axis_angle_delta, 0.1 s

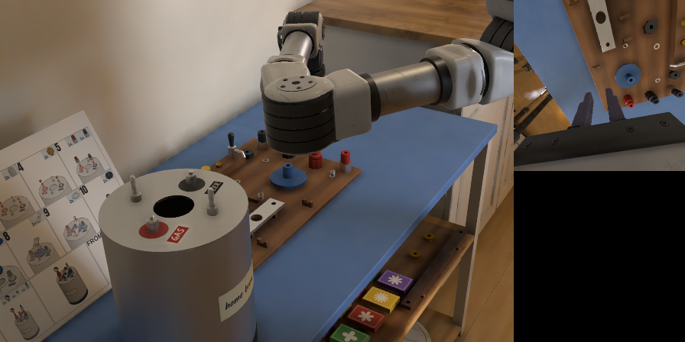R 607 -101 160, -2 -6 -100, 95 -30 -1, 24. Base. Camera 215 1001 776, 36 -78 -51, -92 -39 -5

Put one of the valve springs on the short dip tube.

position: -0.2 -3.1 -2.0; rotation: 0.09 -0.07 -0.99 10.1
base: 0.0 0.0 0.0
